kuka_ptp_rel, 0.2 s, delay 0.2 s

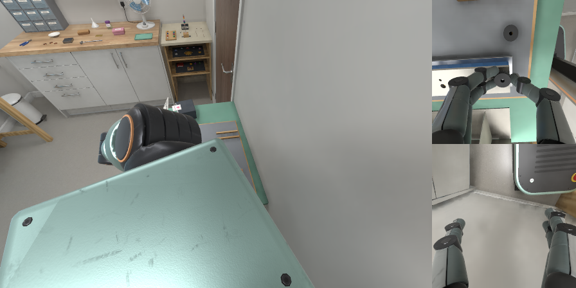R joints -6 2 32 0 -24 -88, 184 -266 627, 3 -4 -100, 2 100 -4, 126, tips 0 -75 146, 12 74 147, -12 74 147. L joints -39 40 121 31 -76 86, 228 357 937, 0 0 -100, -40 -92 0, 17, tips 0 17 144, 12 -16 145, -12 -18 146. Torso joints 930. Base. Head 65 54. Camera 82 67 1682, 25 53 -81, 90 -43 0

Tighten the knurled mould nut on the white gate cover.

R: PTP_REL {A1 0.05, A2 0.00, A3 -0.07, A4 0.00, A5 0.01, A6 0.00}
L: PTP_REL {A1 0.05, A2 0.10, A3 -0.02, A4 0.01, A5 -0.10, A6 -24.75}
L: GRIP(2.8)
L: SET_middle({middle_x 0.0, middle_y -1.2, middle_z -0.4})
